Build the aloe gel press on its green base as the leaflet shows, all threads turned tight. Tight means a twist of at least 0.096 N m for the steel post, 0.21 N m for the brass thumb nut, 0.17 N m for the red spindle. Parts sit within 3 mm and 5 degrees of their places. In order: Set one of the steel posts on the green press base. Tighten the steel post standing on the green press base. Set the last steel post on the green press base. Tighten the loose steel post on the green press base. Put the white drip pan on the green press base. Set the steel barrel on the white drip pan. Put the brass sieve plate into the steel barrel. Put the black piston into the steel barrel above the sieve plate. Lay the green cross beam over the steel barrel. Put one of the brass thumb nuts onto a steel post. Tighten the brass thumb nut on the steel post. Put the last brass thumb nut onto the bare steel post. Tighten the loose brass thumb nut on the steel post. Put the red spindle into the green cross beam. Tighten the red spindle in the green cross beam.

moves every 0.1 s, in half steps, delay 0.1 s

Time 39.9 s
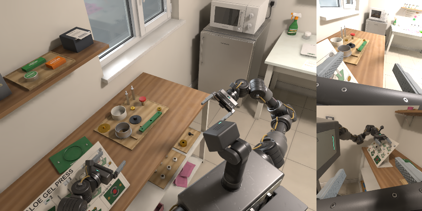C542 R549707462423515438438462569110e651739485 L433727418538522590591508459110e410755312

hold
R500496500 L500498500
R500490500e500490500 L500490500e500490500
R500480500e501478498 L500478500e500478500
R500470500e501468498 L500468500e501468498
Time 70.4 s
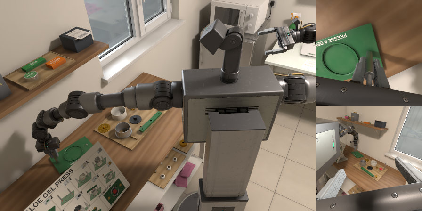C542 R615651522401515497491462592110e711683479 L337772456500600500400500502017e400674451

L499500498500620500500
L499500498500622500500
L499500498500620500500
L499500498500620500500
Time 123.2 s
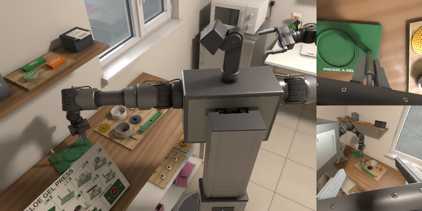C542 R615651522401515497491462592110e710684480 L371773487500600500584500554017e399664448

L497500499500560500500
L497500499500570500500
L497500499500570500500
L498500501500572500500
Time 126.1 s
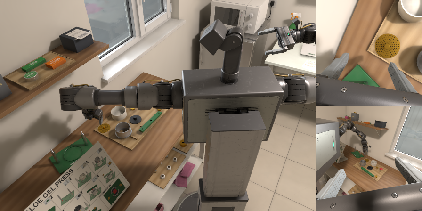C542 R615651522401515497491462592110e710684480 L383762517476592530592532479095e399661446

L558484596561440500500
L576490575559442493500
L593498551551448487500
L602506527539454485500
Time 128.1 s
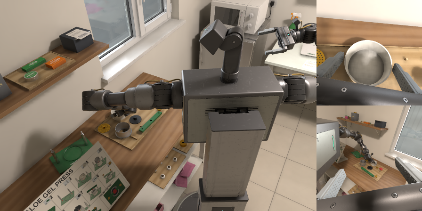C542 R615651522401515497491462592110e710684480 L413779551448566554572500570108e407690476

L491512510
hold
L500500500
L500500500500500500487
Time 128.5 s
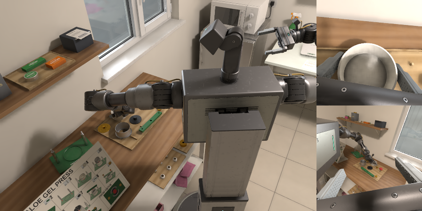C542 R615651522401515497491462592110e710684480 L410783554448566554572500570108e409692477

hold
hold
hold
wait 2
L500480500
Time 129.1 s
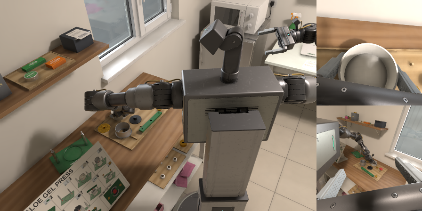C542 R615651522401515497491462592110e710684480 L410783554448566554572500570099e409692477

L500456500
L498428501
L497408497
L485394493503500501500
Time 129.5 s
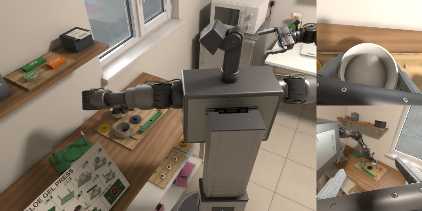C542 R615651522401515497491462592110e710684480 L410775554448566554572500570099e406688475

L468392486504502501500
L445406476506504500500
L423424465508506499500
L407448458511506501500
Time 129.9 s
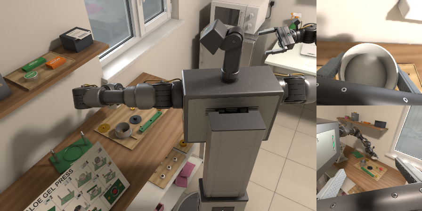C542 R615651522401515497491462592110e710684480 L403753551448564557573498568099e401675465

L400470454513508502500
L397482453513508502500
L398488448513508502500e500464443
L404490440511508502500
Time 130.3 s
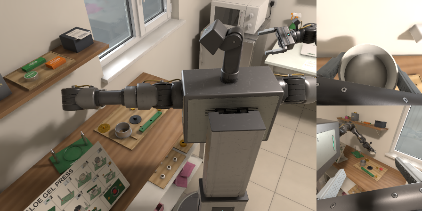C542 R615651522401515497491462592110e710684480 L382745542451559564576493564099e399663448

L408490428509506501500
L418488414503504501500
L432486405501504502500
L450486397496504501500
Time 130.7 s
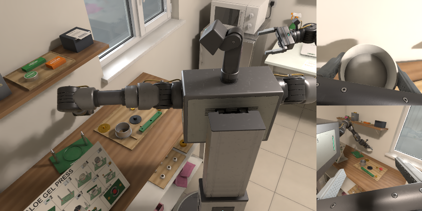C542 R615651522401515497491462592110e710684480 L362743527454555570579490560099e400655438

L463486390492502501500
L475488384487500500500e516454454
L485492381485500501500
L489508387487500498500
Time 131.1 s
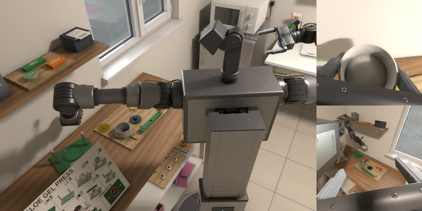C542 R615651522401515497491462592110e710684480 L353740503455558568581494559099e403646429

L491526398487500498500
L492544420489500499500
L493558443492500501500
L495570461
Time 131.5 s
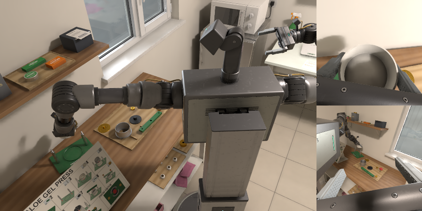C542 R615651522401515497491462592110e710684480 L351745482456564563581498559099e404643425

L496576476497498499500
L497578486
L498576494498500501500e483576569
L500576500e488582578
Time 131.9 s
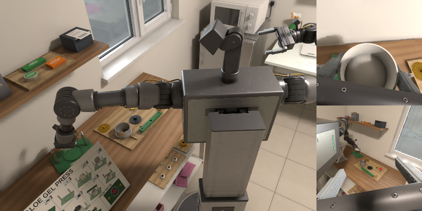C542 R615651522401515497491462592110e710684480 L350762476456566561581499559099e400660437

L501576502
L501562502
L502542499
L501520497
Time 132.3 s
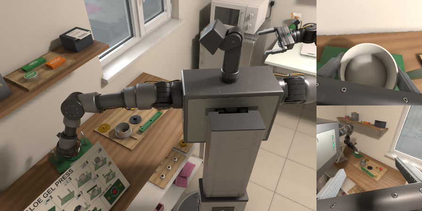C542 R615651522401515497491462592110e710684480 L350776476456566561581500559099e399672447

hold
hold
hold
L501508502
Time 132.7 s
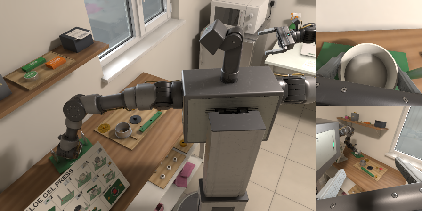C542 R615651522401515497491462592110e710684480 L350779476456566561581500559099e400676448

L503516501
L502520499
L499516498
L500510500
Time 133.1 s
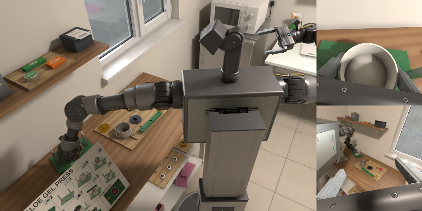C542 R615651522401515497491462592110e710684480 L350781476456566561581500559099e400679450

hold
hold
hold
L500504500500500500510
hold
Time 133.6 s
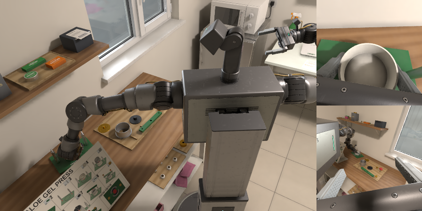C542 R615651522401515497491462592110e710684480 L350782476455566561581500559099e400680450

hold
hold
L500496500
L503480497
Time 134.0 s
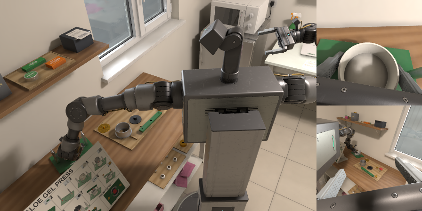C542 R615651522401515497491462592110e710684480 L350783476455566561581500559109e400681450

L506458492
L508430487
Re500500500 L511408483e495398460
L514392485e503384465
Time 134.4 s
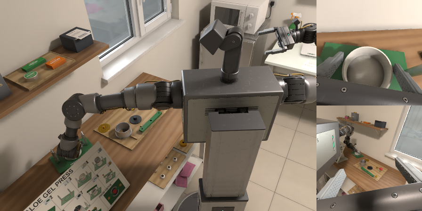C542 R615651522401515497491462592110e710684480 L352772474455566560580500559109e399666443

L517378488
L527382497
L538402506500504500500
L551430525500506500500
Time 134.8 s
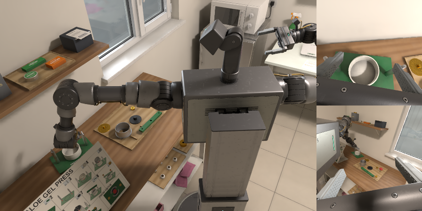C542 R615651522401515497491462592110e710684480 L355751472455566560581501559109e401646438

L564462544501506502500
L576496561499508503500
L581522572499510503500
L585538575499510503500
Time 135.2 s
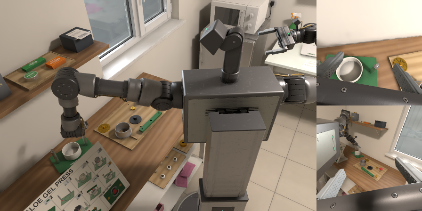C542 R615651522401515497491462592110e710684480 L371742482457566562584503555109e404636438

L585544570496510501500
L594544559492510496500
L603540549487510494500
L612538536484512491500
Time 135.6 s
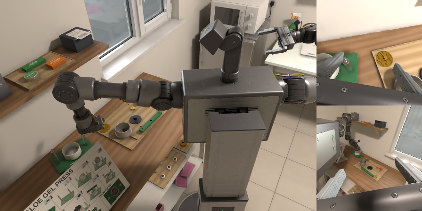C542 R615651522401515497491462592110e710684480 L391751496462568562587505548109e401644441

L615536522481512487500
L618534513478514484500
L615530508477514482500
L593530506480510484500
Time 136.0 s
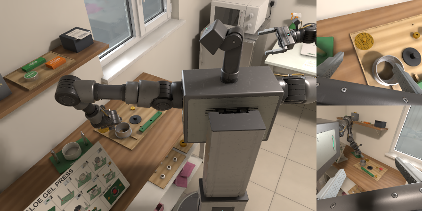C542 R615651522401515497491462592110e710684480 L412758500472578555591504541109e400649444

L565530510485508488500
L535530516491506492500
L511526515
L501516510497500499500
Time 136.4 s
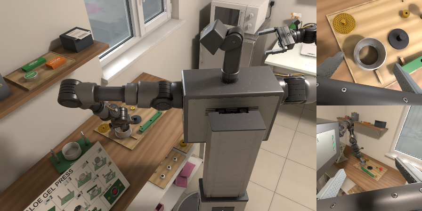C542 R615651522401515497491462592110e710684480 L427765503483586547594500534109e399657448

hold
hold
hold
L496516508
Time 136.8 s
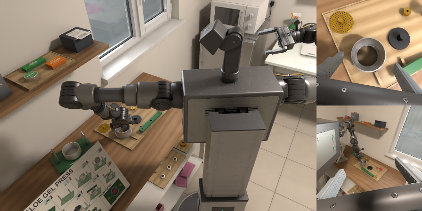C542 R615651522401515497491462592110e710684480 L428767504483587547594500534109e399658448

L491536518
L488552527
L486560532
L491550529
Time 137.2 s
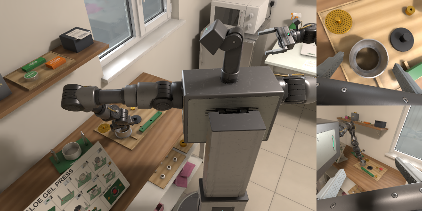C542 R615651522401515497491462592110e710684480 L426775508483587547594500534109e399668451

L494534519
L497516510
hold
hold
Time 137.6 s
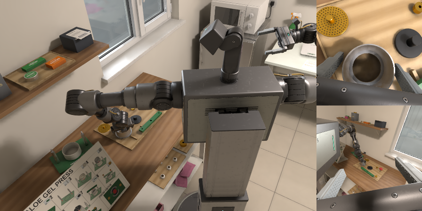C542 R615651522401515497491462592110e710684480 L424781512483587547594500534109e399672452

L500500500500500500475
hold
hold
hold
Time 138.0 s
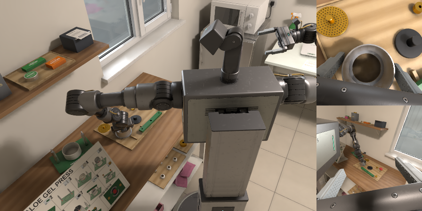C542 R615651522401515497491462592110e710684480 L424781512483587547594500534091e399673452

hold
hold
L502500499500500500493
L502500499500500500504
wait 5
L500480500
L500456500
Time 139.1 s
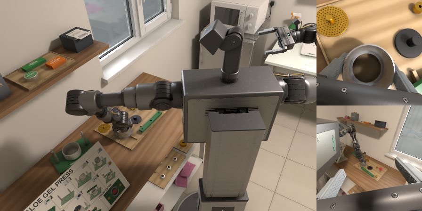C542 R615651522401515497491462592110e710684480 L425781512483587546594500534091e399672452

L500424500
L501400497
L497384497
L490380495500496500500
